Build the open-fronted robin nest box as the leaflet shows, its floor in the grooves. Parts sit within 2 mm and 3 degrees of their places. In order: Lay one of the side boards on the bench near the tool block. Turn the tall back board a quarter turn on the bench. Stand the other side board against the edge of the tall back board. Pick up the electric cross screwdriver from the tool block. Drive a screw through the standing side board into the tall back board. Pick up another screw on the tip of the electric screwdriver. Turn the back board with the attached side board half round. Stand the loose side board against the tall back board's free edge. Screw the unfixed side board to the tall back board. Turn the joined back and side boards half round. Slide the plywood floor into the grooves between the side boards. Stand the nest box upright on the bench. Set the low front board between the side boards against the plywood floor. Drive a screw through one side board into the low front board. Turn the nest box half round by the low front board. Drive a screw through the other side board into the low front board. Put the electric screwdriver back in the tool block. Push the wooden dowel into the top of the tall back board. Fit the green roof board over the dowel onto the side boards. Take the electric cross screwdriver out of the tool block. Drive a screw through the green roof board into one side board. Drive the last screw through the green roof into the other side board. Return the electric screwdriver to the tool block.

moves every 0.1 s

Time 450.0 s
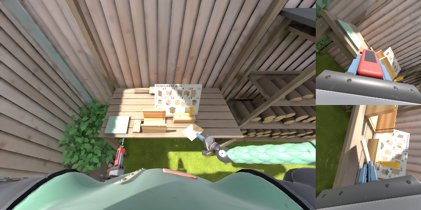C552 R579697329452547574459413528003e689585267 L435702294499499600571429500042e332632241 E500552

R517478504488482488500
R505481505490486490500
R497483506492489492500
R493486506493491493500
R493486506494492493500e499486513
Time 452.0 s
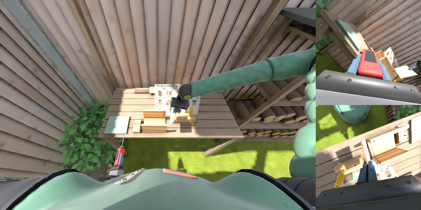C552 R529657354485599503402484509003e652547334 L435702294499499600571429500042e333632239 E500552

R459473517493491487500
R466482514493492489500
R475493511495494492500e455491527
R488503506497497496500e471499516
R497507502
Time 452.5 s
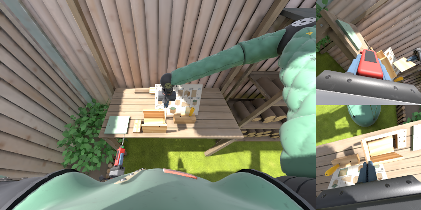C552 R516651360500600493400500499003e628538351 L436702293499499600571429500042e334632239 E500552

R502508499
R502506499
R501505499
R500505499
R500504499
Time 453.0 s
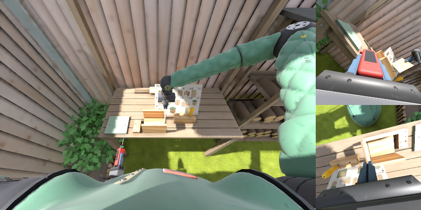C552 R515656360500600493400500499003e626541352 L435702293499499600571429500042e333632239 E500552

R501503499
hold
hold
hold
hold
R500499499
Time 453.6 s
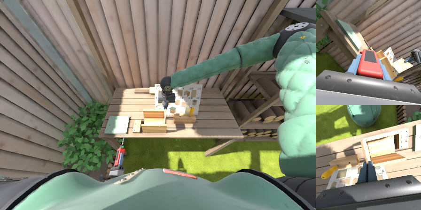C552 R515657360500600493400500499003e626542352 L436702293499499600571429500042e333632239 E500552

hold
hold
R500503498502500500500
R499510497504500500500
R499512497504500499500
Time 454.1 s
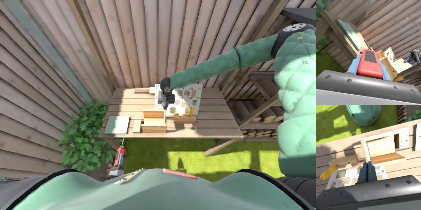C552 R515659360500600496400500499003e625543352 L436702293499499600571429500042e333632239 E500552

R500510499
R500506502
R501502504
R502499504
R503499502502501501500
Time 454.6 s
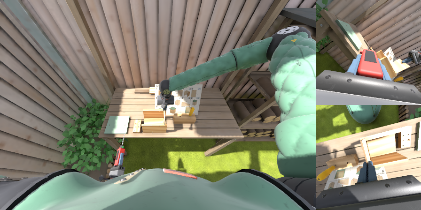C552 R514662361501600496400501499003e624545353 L436702293499499600571429500042e333632239 E500552

hold
R503499500501501500500
R503499500501502499500
hold
R502499499501501500500
